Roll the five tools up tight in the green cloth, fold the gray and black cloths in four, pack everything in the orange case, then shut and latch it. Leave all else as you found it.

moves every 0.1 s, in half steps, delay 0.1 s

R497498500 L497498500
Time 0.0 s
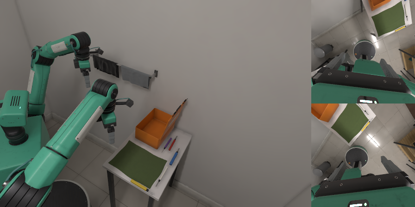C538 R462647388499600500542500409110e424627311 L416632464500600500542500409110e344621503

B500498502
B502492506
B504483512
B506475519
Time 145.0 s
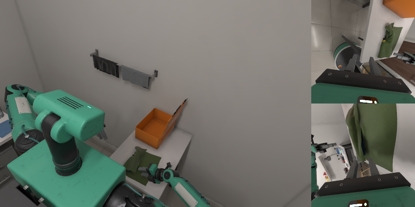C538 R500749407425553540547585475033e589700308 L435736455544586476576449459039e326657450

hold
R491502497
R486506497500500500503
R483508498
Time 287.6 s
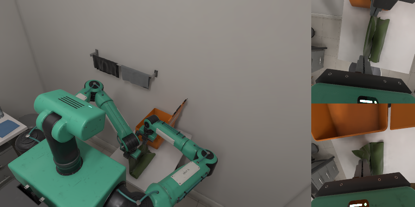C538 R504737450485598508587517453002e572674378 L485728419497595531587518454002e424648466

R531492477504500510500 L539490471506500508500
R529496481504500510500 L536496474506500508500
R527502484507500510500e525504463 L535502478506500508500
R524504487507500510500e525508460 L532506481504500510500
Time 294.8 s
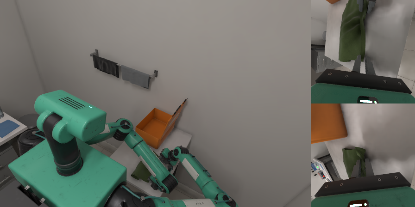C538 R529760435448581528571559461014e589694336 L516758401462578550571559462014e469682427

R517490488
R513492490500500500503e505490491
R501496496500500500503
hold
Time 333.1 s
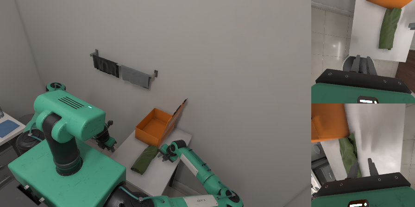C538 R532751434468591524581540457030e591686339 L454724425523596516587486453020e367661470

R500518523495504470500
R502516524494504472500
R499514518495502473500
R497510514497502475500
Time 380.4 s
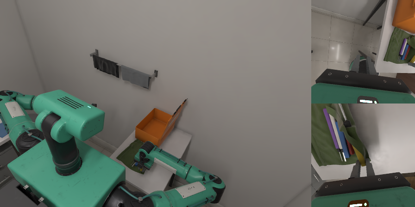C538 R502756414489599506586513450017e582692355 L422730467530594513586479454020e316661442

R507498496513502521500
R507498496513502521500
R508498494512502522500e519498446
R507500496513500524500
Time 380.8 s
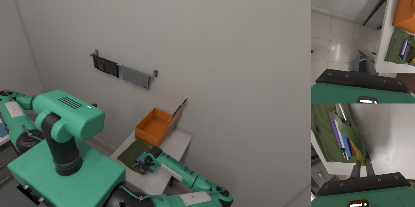C538 R504756413473595515582531452017e587694343 L422730467530594513586479454020e316661442

R507502496515500525500
R507504496515500525500
R507502496513500524500
R506502497513500524500
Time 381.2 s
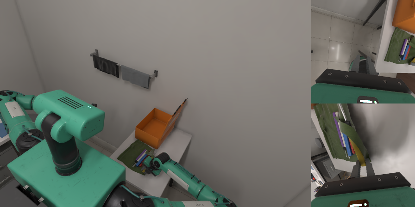C538 R505757413456587525575550457017e590694331 L422730467530595513586479454020e316661442

R506502497513502524500
R506502494513502524500
R506502494515500525500
R507504496515500525500
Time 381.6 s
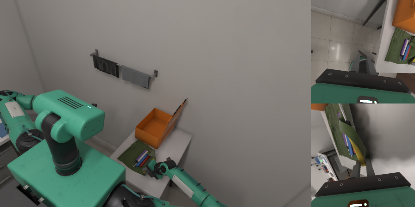C538 R506757412442575533565566464017e591696320 L422730467530595513586479454020e316661442

R506502497512498522510
R504498498506498514508
R501496499
hold
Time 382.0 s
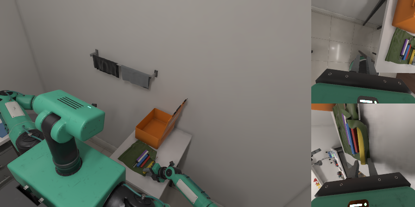C538 R508758412431562537555578471025e590698314 L422730466530595513586479454020e316661442

R500498497
R507498493
R514496488499500499500
R518496487
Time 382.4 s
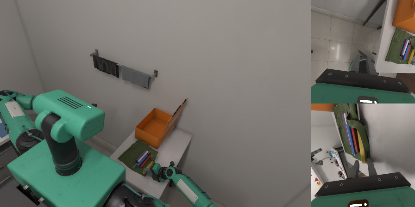C538 R508758411431562538555579471025e590698313 L422730467530595513586479454020e316661442

R520496488500500497500
R520496488
R520494488499500499500
R518496487499500499500
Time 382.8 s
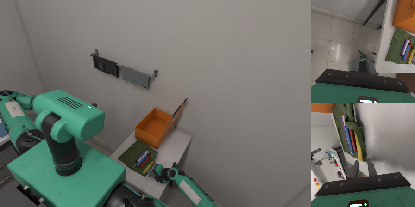C538 R513757409432563537556578470025e591696310 L422730466530595513586479454020e316661442

R518494490498500496503
R517484497493500487500
R519472507488500478500e513466529
R520468511487500473500
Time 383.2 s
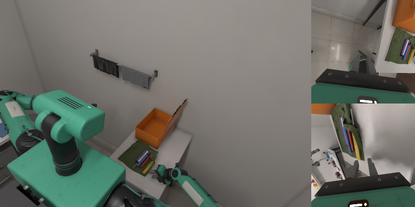C538 R517755407435567535559574468028e592693308 L422730466530595514586480454020e316661442

R519466509485500472500
R519466509485500472500
R516468512487500473503
R512474522487502476500
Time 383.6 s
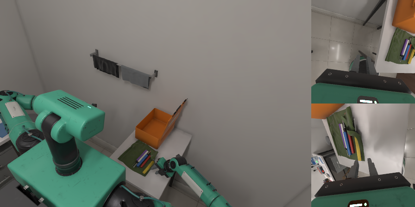C538 R521748410451583527573556461028e594686316 L422730467530595513586480454020e316661442

R506480534488502478500
R505484538490500479500
R504484540490500482500
R505482538488500480500
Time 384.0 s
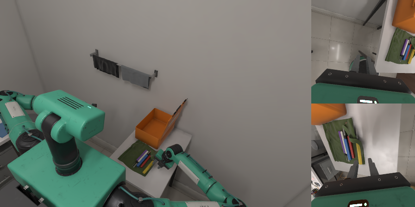C538 R523744417466592519581539456031e594683330 L422730467530595513586480454020e316661442

R504484534490500482500
R500490520494500489500
R500496506498500496500
hold
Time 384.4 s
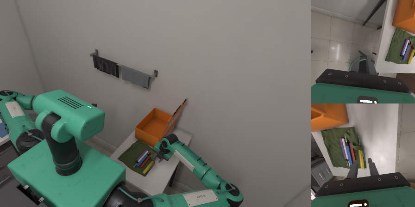C538 R524741424477597512585526453031e591681342 L422730467530595513586479454020e316661442

hold
R503504511501500496495 L526500478501500501500
R506510528501500490500 L551504458502500504503
R508512535501500490496 L561506451503500506500
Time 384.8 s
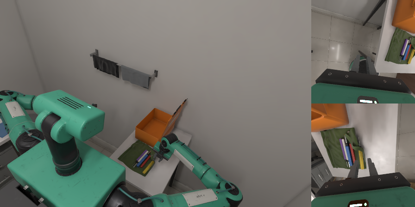C538 R524741425479597513585525454026e590681344 L424730465530595514586480453020e318662444

R506512534501500490492e485496539 L563506452503500506500
R505512532501502490500 L561506451503500506500
R505510532501502490496 L558504451504500507503e588506556
R505512532500500489500 L558504451503500506500e596506550
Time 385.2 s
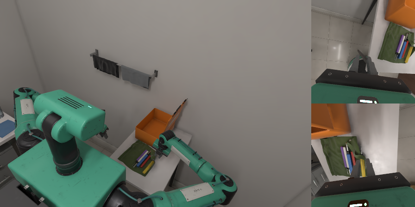C538 R526744434486598513587518453018e587681352 L438731455525595516587485453023e334664456

R506512531501500487496 L561504451503500506500e599508547
R505510532503502489500 L560506452503500506500e601510542
R504510531501502490500 L560506452503500506500
R500510523501500493500 L563508455503502506500
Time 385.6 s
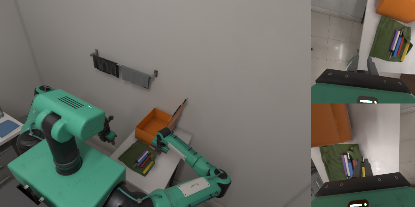C538 R527748441495599513588511453010e584681359 L452733444521596518588490453026e355665467

R496512513500500494500 L566514458502504504503
R496512507500500494500 L567516462503502503500
R493510507500500494497 L566516463504502504500
R493510507501500496500 L566516460503504506500
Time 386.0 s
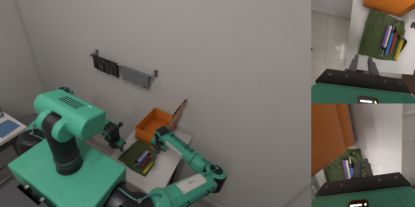C538 R527750445500599513588506453010e581682364 L466736436517596520588494452029e379669471

R493512507501500496497 L566518460502504504500
R493512507500500494500 L566516460503502503500e593512492
R493512507500500494500 L564516462503502503500
R493512507500500494500 L564516462503504503500
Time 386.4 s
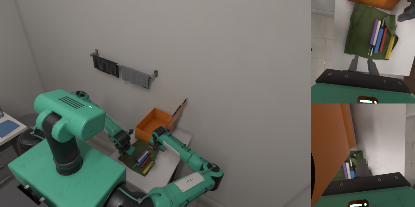C538 R526753447504599513588503453000e578683367 L481740427514597521587498450029e401673471

R495512509 L563516463503504503500
R496510504 L554518469503502503500
R497510500 L545520474501502501500
R497512500 L539520477500504500500
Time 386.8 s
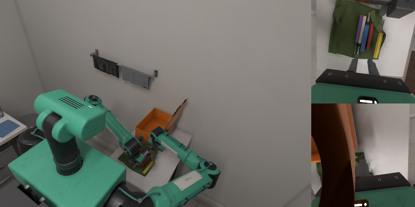C538 R525756449506599513588501453000e576684369 L495744420512597523586502448029e420676466

R497512500 L538520478
R499510499 L539520479500504500500
R499510499 L536518479
R499506499 L522510485
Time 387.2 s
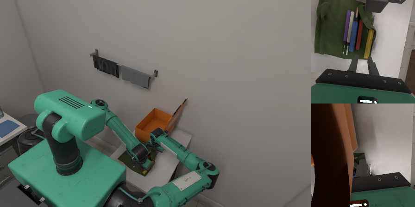C538 R525759449506599513588501453000e576686369 L505749415512597523584503446029e429679462

hold
hold
L497498500
hold
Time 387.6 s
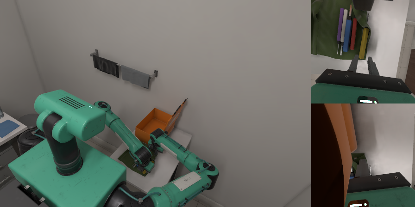C538 R525760449506599513588501453000e575687369 L508751413512597523584503446029e432680460

hold
L497500500
R497498500 L496500502
hold
hold
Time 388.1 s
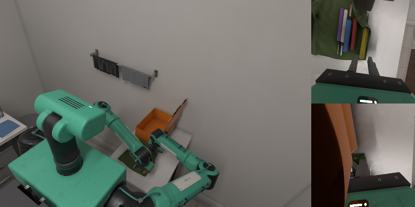C538 R525760449506599513588501453000e575687369 L508751414512597523584502446029e432681460

hold
L497508500
L497518500
L499524501501500499500
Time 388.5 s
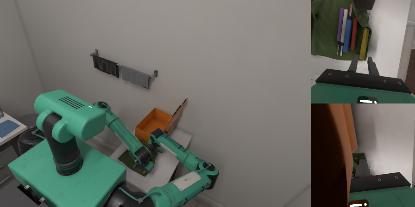C538 R525760449506599513588501453000e575687370 L507753414512597523584502446029e432681460

L499524501
L497522503
L496520502
L497512500
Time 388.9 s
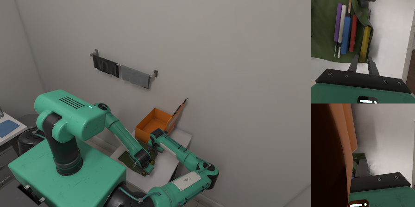C538 R525760449506599513588501453000e575687370 L507758415512596523584502446029e432684459

hold
hold
L499498499500502500471
hold
hold
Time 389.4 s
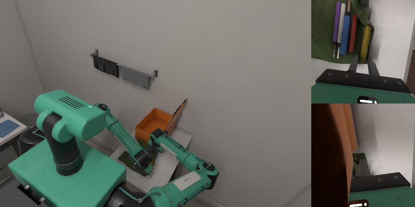C538 R524760449506599513588501453000e575687370 L507759415512596523584502445029e431685459

hold
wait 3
R497504500
R499514501
R499520501
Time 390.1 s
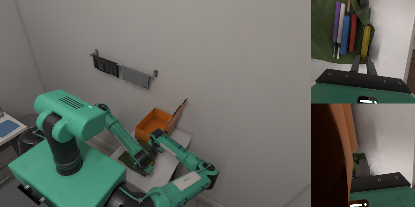C538 R524761450506599513588501453000e575687370 L507759415512596523583502445021e431684459

R500518500
R500516500
R500518500499500499500
R500520500
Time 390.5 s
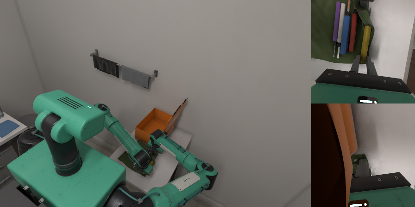C538 R524763450506599513588501453000e574688370 L507759414513596523583502445021e431684459

hold
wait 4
L497498500
L497498497
L496498496
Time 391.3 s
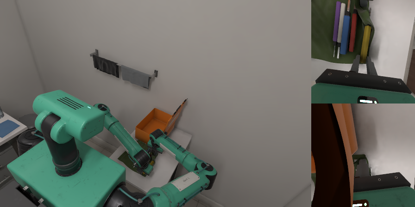C538 R524763450506599512588500453000e574688370 L507759414512596523583502445021e431685459

L496498493
L496498496
L496498496
L496498496
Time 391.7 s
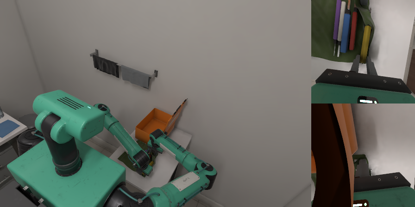C538 R524763450506599512588500453000e574688370 L506759413513596523583502445021e431685459

L496498493
L496498493
L496498496499498499500
L494498494
